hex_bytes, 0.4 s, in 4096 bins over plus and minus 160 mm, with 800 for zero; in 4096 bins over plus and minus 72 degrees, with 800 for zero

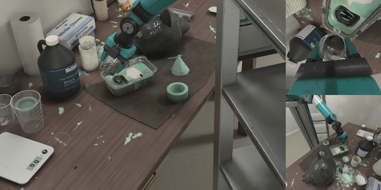R -184 963 1404, -46 88 10, 76 45 -48, 61. Camera 1098, -5 62 78, 100 8 0

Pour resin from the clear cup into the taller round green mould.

864A23664800800800629
